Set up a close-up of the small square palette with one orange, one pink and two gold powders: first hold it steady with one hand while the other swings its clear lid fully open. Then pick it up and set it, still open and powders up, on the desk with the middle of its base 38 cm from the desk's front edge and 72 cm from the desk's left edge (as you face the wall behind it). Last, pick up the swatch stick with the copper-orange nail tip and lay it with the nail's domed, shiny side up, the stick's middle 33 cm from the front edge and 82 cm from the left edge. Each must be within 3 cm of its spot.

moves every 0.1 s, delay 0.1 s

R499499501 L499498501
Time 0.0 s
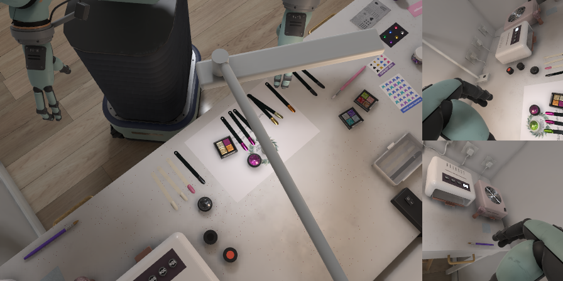C570 R426655329500600500491500400080t513490603i518589604m503590605e355599367 L532656347500600500509500600081t513510603i518411604m503410605e565651425

Rt506503501i500503499m500501500
Rt531522501i501508497m500508499
Rt549548489i503521488m500519496
Rt544571472i504527481m500530487
Rt513578460i504524481m500530483
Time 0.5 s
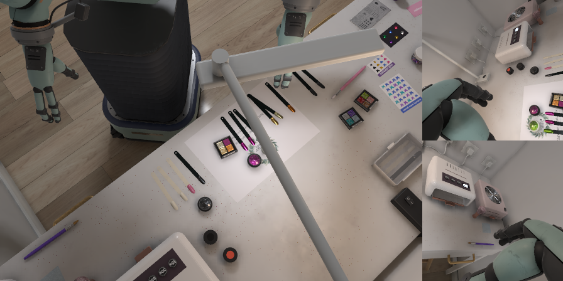C570 R426655329500600500491500400078t540506605i519596601m503597605e355599367 L532656347500600500509500600081t513510603i518411604m503410605e565651425

Rt489558466i502515485m500517489
Ri501505494m500509492
Rt486512494i500502497m500505495
Rt495504498i500500499 Lm500501500
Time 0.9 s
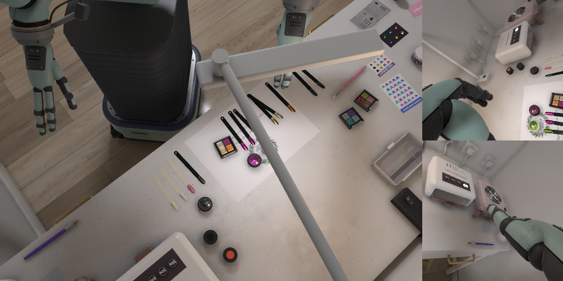C570 R426655329500600500491500400027t554582565i522619583m503625590e355599367 L532656347500600500509500600081t513510603i518411604m503410605e565651425

Rt496502500i500500499 L496506499500505500500t500494501i500506501m500506500
L491519495500512500500t500489501i500511501m500512500
R499498501t498501500i500501499 L489527492499515500500t500489501i500512501m500512500
Ri501504495 L488528491499516500500t500497500i500503500m500499500
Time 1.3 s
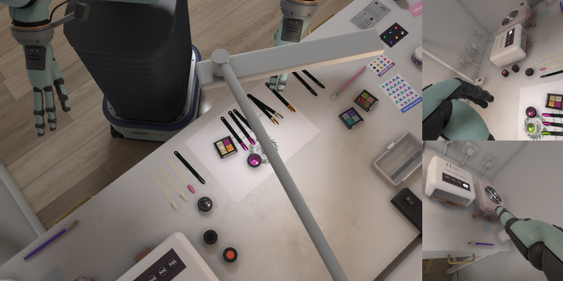C570 R426655329500600500491500400024t547587563i522617586m503629585e355599367 L530661346500600501518500598077t513505604i518417605m503416605e565653424

L488528492499517500500t500486501i500508501m500503500
L488528492499517500500t500498500i500502500m500503500
L488528492500517500500t500496500i500503500m500505500
L488528492500517500500t500502499i500498499m500501500
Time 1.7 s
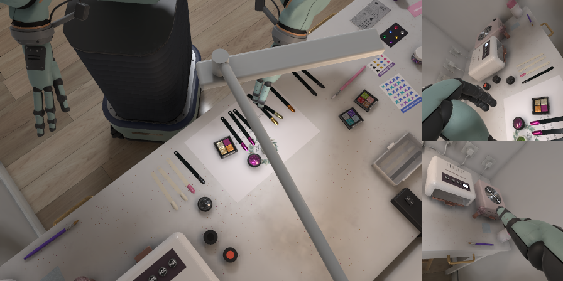C570 R426655329500600500491500400024t547587563i522618584m503629586e355599368 L525674341500600499542501591058t513494605i518426606m503421605e565660422

L488528491499517501500t501483499i500510500m500506500
L488527491499516501500t500500499i500501500m500502500
L488527492499516500500t500488500i500508500m500506500
L488528492499517500500t499508500i500496500m500499500e498512483
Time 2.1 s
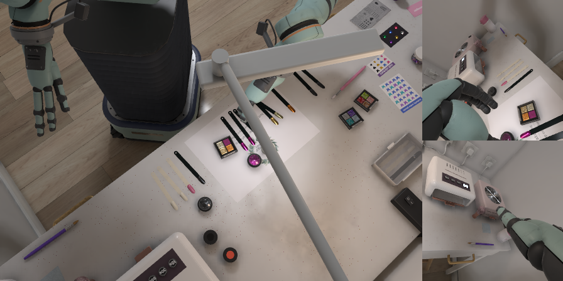C570 R426655329500600500491500400024t547587563i522618584m503629586e355599368 L520687337499600499564501577047t513487605i518430606m504426605e565664418

L488528491500517500500m500499500e498512481
L488527491500516500500
L488527491499516500500
L487527491499515500500
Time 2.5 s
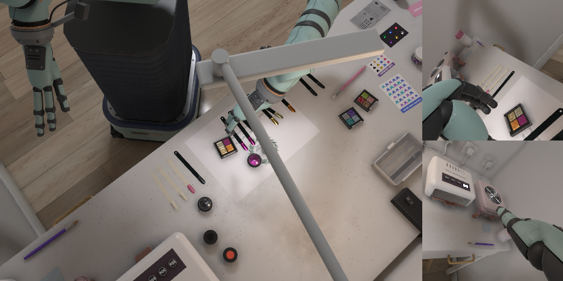C570 R426655329500600500491500400024t547587563i522618584m503629586e355599368 L515701332499600500582501558055t512494605i518427606m504426605e564669410

L488524492499510500500
L489521493500504500500
L492514495500501500500
hold
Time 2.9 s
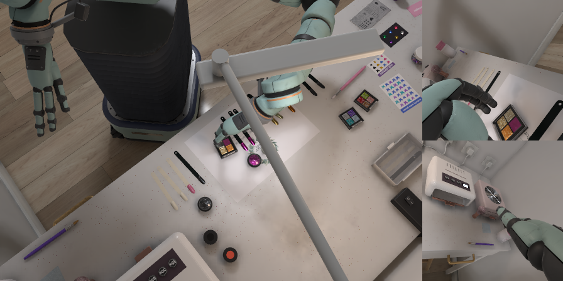C570 R426655329500600500491500400024t547587563i522618584m503629586e355599368 L510713328499600500590501544056t512495605i518426606m504426605e562674403

hold
hold
hold
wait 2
L499497502
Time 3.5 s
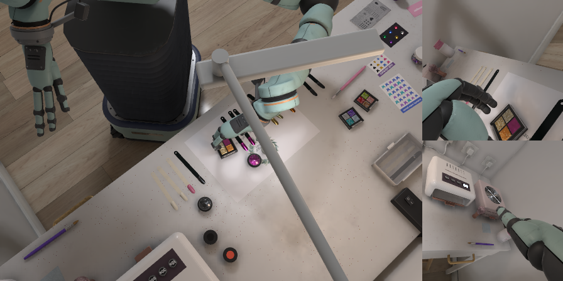C570 R426655329500600500491500400024t547587563i522618584m503629586e355599368 L509714328499600499590502544056t512495605i518426606m504426605e562675402

hold
L500497502
hold
L499498501
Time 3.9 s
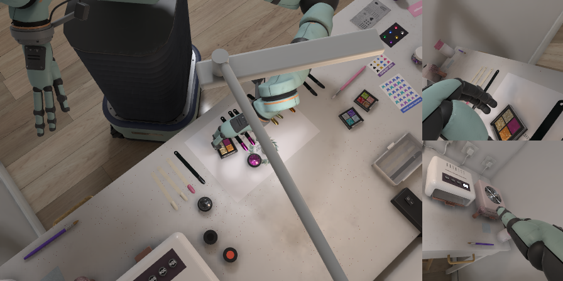C570 R426655329500600500491500400024t547587563i522618584m503629586e355599368 L510714328499600499590502544056t512495605i518426606m504426605e562675402

L498499501t500499500m500502500
L494501499t501496500m500501500
L491504498t501487499i500506499m500505499
L491508498t500499500i500498500m500501500
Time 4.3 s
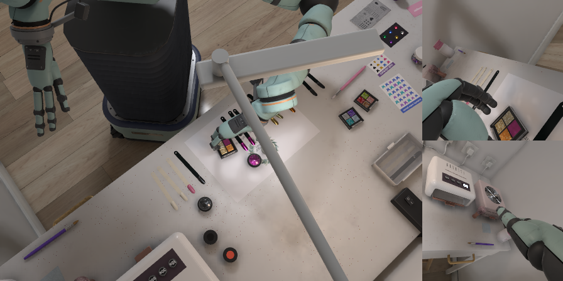C570 R426655329500600500491500400024t547587563i522618584m503629586e355599368 L508715327499600499590501544054t513493605i518426606m504427605e562675402

L493510499t500503500i500500499
L496509500i500498500
L499507501m500499500
L500506501
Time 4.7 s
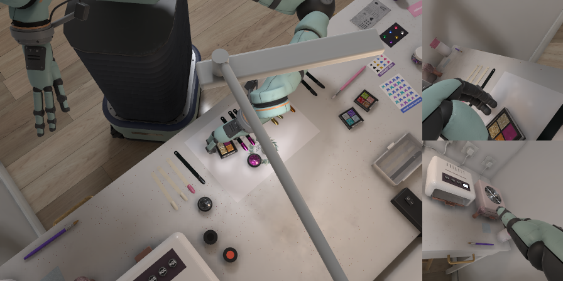C570 R426655329500600500491500400024t547587563i522618584m503629586e355599368 L506719326499600499590501544053t513493605i518427605m504428605e560679400

L499505501
L499502501
hold
L500500501500500501500
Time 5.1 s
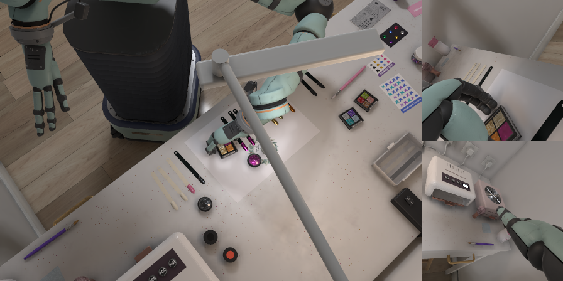C570 R426655329500600500491500400024t547587563i522618584m503629586e355599368 L506721327499600499590501544055t512494605i518427605m504428605e560680400

hold
hold
Lt500499500
hold
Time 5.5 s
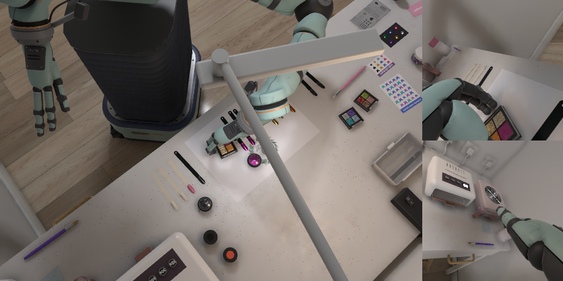C570 R426655329500600500491500400024t547587563i522618584m503629586e355599367 L506721327498600500590502544054t512494604i518427605m504428605e560680400

hold
L500499501t500497500i500503500m500503500
Lt500495500i500505500m500505500
Lt500495500m500505500
L499499501t500495500i500505500m500505500
Lt500499500i500505500m500505500
Li500505500m499500500
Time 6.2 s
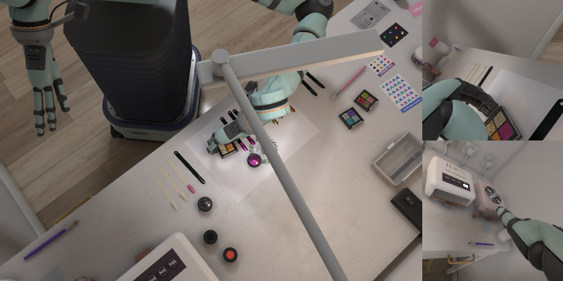C570 R426655329500600500491500400024t547587563i522618584m503629586e355599368 L506721326498600500590502544047t513492604i518432605m504432605e560680400

Lt500494500i500502500m500501500
Lt501488499i500504499m500502499
R499500502499499500500 L499498501t501483499i500507499m500504499
R498508507498493499500 L498490502
R497517512497486498500 L496481503499498500500t501485498i500509499m500506499
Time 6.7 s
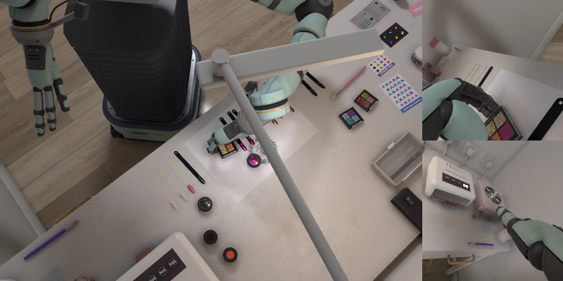C570 R426655329500600500491500400024t547587563i522618584m503629586e355599368 L506721326498600500590502544045t513491604i518433605m503433605e560680400

R496521514496483497500 L491474504500492500500e504488500
R496521513496483497500 L485471507500487500500
R497521512497483497500 L478475510500484500500i499510499
R498521511497483497500 L472482511500483500500
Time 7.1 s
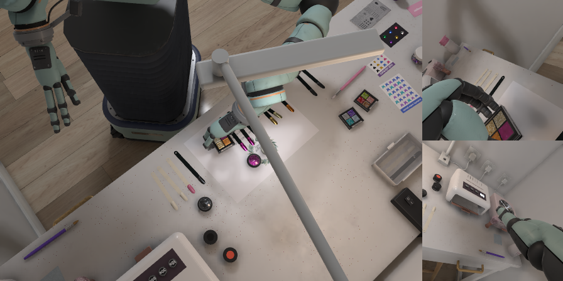C570 R425664334504600495515494401024t547587563i522618584m503629586e346605366 L502712328498600499584502554045t513490604i518433605m503433605e562674401

R498522510496483497500 L469494513500483500500e500491491
R498522509496483497500 L468504513500483500500e496504486
R498522508496483497500 L472514512500483501500
R498522507497483497500 L478521509500484501500
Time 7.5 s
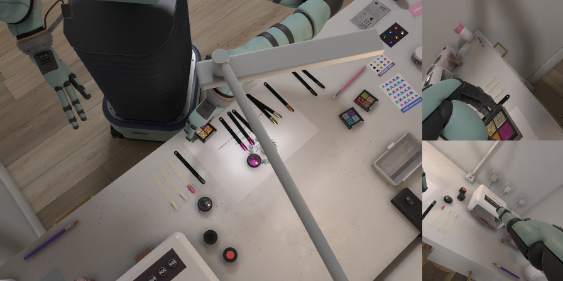C570 R425674338510599491540487409024t547587563i522618584m503629586e339613364 L489709333500600499568501574045t513490604i517434605m503433605e562669397

R499522506497483497500 L485523506500489501500
R500522505496483497500 L491521504500495501500
R501522505496483497500 L496516503500498500500
R501521504496483497500 L499511502
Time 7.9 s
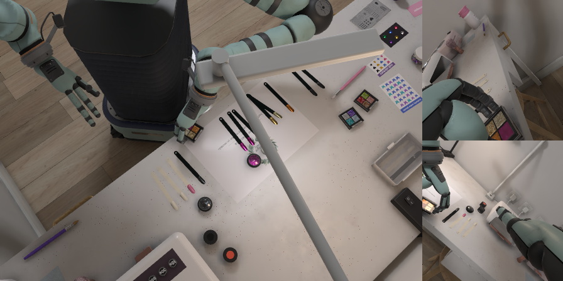C570 R425683340516598489559481422024t547587563i522618584m503629586e332624363 L482718336499600498555502584045t513490604i517434605m503433605e559680395

R501521503496483497500 L499505501
R502522502497483497500
R504523500497484497500
R505522500496483497500e496526497
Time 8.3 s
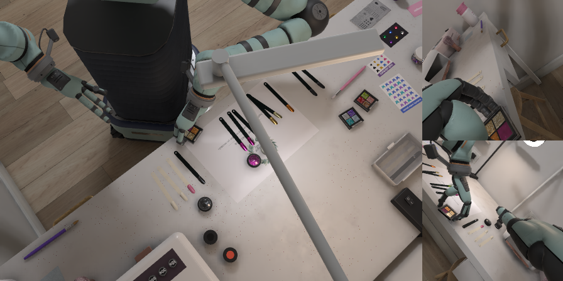C570 R426693342523596488577474441024t547587563i522618584m503629586e327634362 L482722336499600498554502584045t512491604i517434605m503433605e558683395

R505521500496483497500e498526497
R507522500496484497500e502523495
R512526504497488498500e507530492
R518529509498492499500e512538490
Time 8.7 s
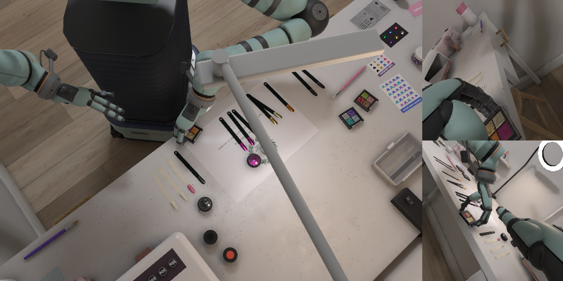C570 R429705341531594490589467467024t547587563i522618584m503629586e326645361 L482722336499600499554502584045t512491604i517434605m503434605e558683395

R524533513499496499500e515550492
R528535515e519558495
R529533514e524553497
R530531511e527543498
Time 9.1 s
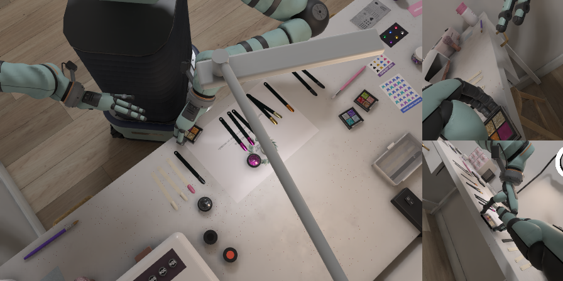C570 R439720346533594491591466475024t547587563i522618584m503629586e333666357 L482722336499600499554502584045t512491604i517434605m503434605e558683395

R528525506e527534499
R526518502e524528500
R521512499e520519499
R515506497e516509498
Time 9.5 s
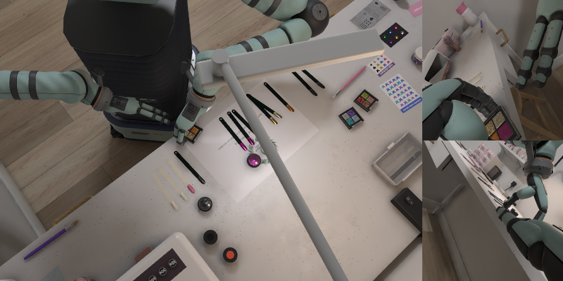C570 R452732349533594491590466475024t547587563i522618584m503629586e345682356 L482722336499600499554502584045t512491604i517434605m503434605e558683395

R508502498e509504499
R502499500500500500500e503501500
hold
hold
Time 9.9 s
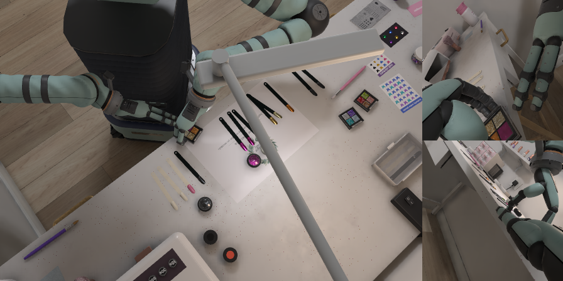C570 R456734348533594491590466475024t547587563i522618584m503629586e349685356 L482722336499600499554502584045t512491604i517434605m503434605e558683395

hold
hold
hold
R499498501
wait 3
R503498499
R506498497
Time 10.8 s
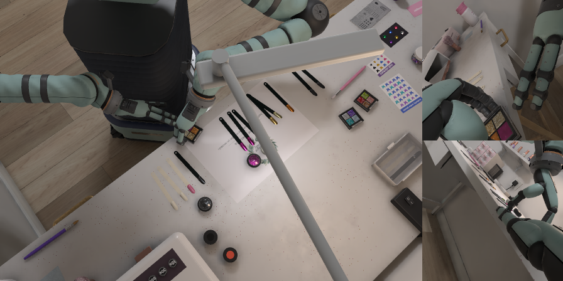C570 R456734348533594491590466475024t547587563i522618584m503629586e349684356 L482722336499600499554502584045t512491604i517434605m503434605e558683395

R506498497
R503498499
R502497500
R501495500
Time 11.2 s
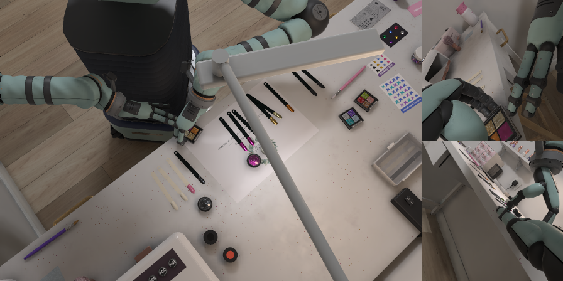C570 R459733347533594491590466475024t547587563i522618584m503629586e351684355 L482722336499600499554502584045t512491604i517434605m503434605e558683395

R501493500m500498502
R501493500
R500494500m500500499
R500494500
